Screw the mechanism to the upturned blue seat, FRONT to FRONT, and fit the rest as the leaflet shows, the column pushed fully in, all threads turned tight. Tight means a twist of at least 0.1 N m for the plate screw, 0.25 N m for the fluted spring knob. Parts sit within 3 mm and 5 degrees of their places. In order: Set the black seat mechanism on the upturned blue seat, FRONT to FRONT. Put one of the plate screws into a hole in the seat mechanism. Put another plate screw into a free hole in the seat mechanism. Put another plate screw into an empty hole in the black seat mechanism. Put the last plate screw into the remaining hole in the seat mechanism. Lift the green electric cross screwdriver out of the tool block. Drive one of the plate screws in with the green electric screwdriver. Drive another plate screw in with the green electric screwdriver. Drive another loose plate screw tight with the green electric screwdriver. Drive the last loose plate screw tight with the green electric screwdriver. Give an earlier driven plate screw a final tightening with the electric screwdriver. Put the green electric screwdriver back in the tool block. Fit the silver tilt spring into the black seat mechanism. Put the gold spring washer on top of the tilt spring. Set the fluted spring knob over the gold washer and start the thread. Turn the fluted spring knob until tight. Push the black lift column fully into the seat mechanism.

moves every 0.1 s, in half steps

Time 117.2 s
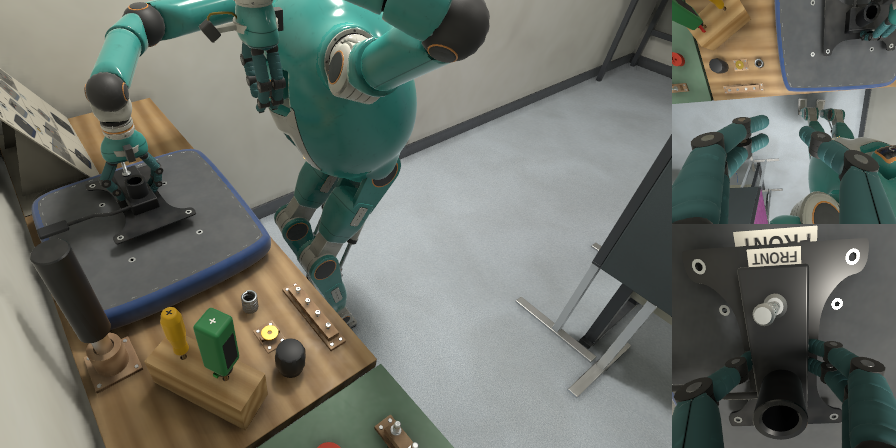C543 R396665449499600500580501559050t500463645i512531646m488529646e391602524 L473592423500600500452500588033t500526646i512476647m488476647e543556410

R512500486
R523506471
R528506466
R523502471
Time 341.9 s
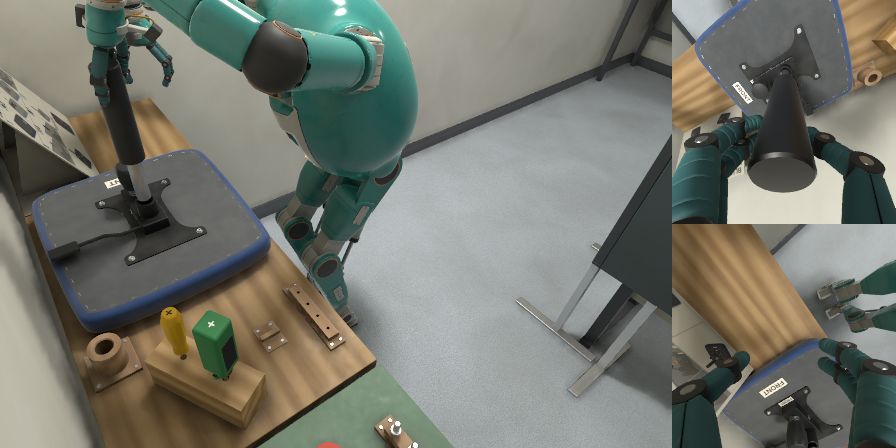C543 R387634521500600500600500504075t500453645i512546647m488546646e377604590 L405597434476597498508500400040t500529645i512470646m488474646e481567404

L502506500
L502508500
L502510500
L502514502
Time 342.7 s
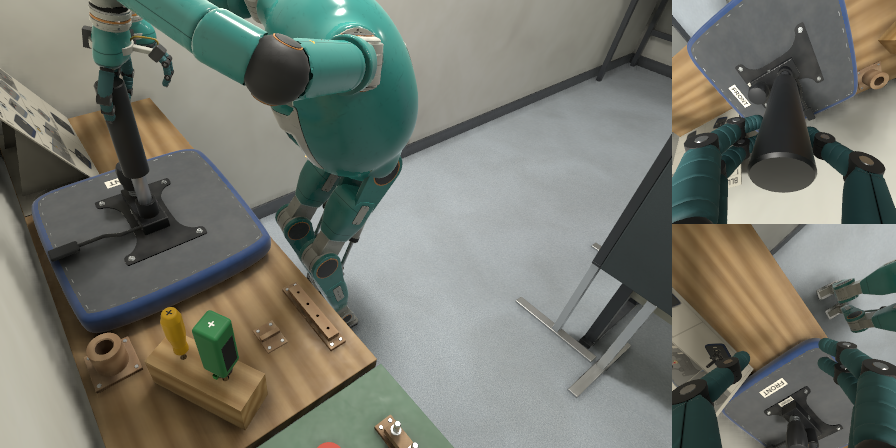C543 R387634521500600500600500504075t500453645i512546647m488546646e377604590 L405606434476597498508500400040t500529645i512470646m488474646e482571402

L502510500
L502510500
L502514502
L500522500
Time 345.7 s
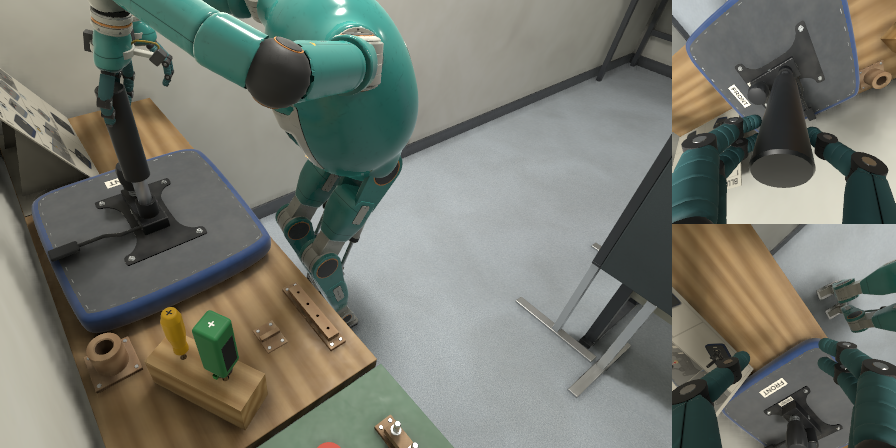C543 R387634521500600500600500504075t500453645i512546647m488546646e377604590 L405607434476597498507500400046t500532645i512467647m488471647e482572402

Lt500507500i500492500m500490499
Lt500517500i500485500m500480499
L502502502t500515501
L513502502m500489500
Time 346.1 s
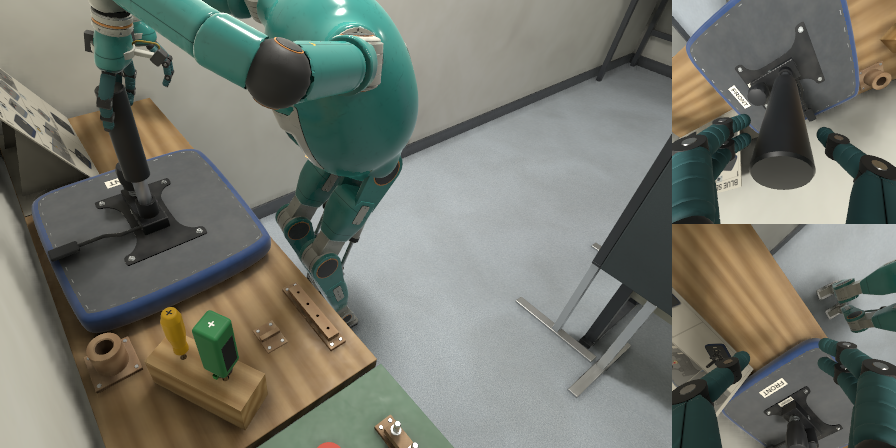C543 R387634521500600500600500504075t500453645i512546647m488546646e377604590 L405607434476597498507500400076t500547645i512454647m488453646e482572402

L525500501
L543500502
L558500505
L574500506e562490484
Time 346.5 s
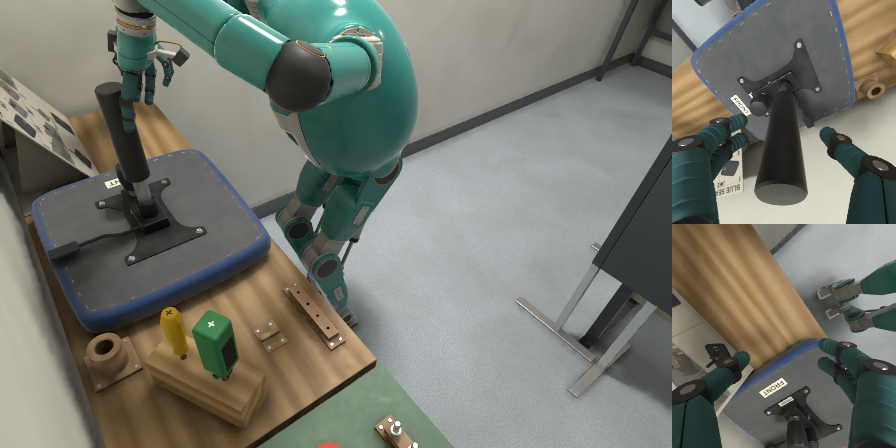C543 R387634521500600500600500504075t500453645i512546647m488546646e377604590 L416607435476597498507500400080t500549646i512452647m488452646e490572399

L585500507
L589500506
L589500506
L580500505
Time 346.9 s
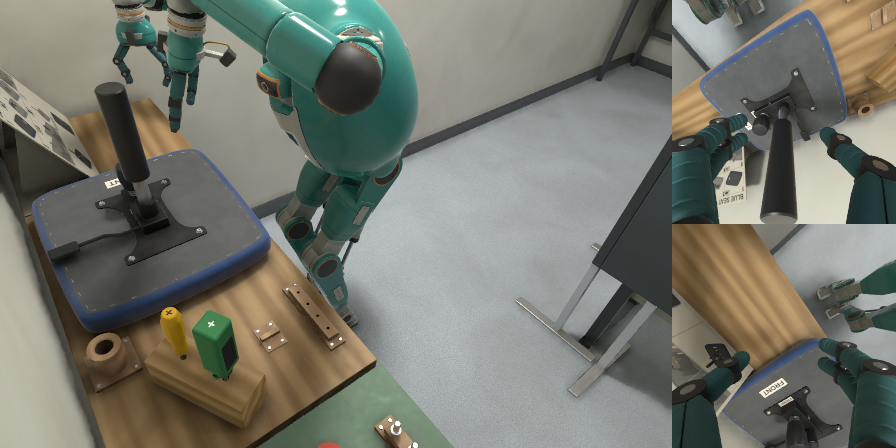C543 R387634521500600500600500504075t500453645i512546647m488546646e377604590 L435607436475597498507500400080t500549646i512452647m488452646e507570396

L566502506
L537500503
L510500500
hold
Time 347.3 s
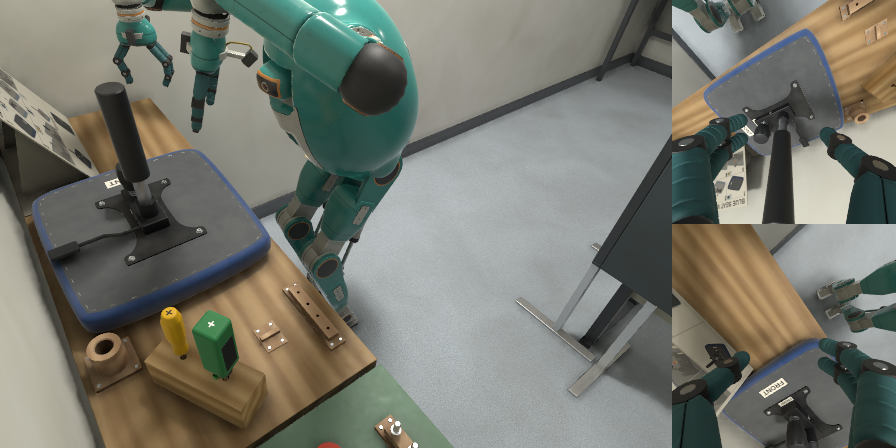C543 R387634521500600500600500504075t500453645i512546647m488546646e377604590 L442607437476597498507500400080t500549646i512452647m488452646e515570396

L498500500
hold
hold
hold
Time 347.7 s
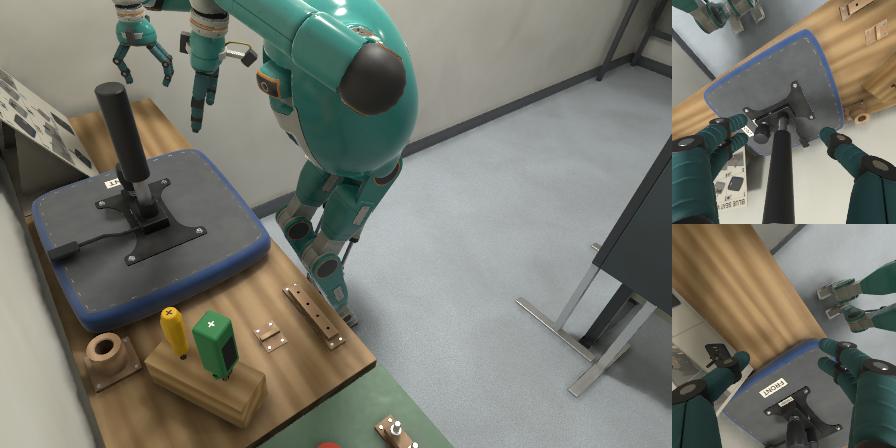C543 R387634521500600500600500504075t500453645i512546647m488546646e377604590 L442607437476597498507500400080t500549646i512452647m488452646e515570396

hold
hold
hold
hold
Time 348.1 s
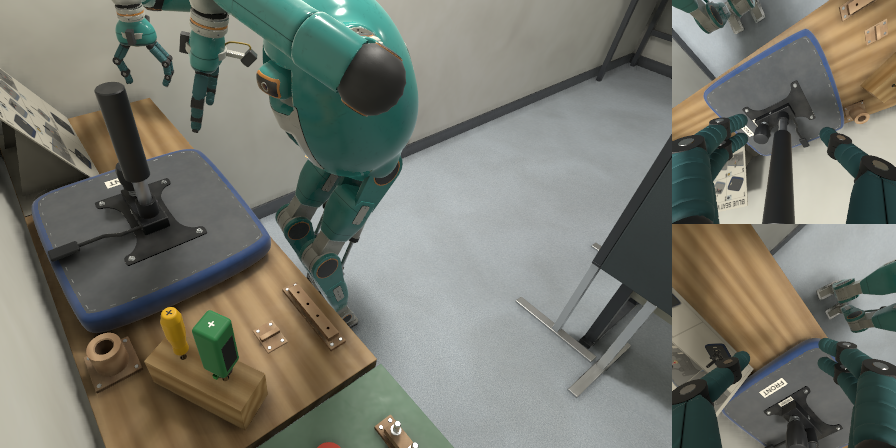C543 R387634521500600500600500504075t500453645i512546647m488546646e377604590 L442607437476597498507500400080t500549646i512452647m488452646e515570396

done
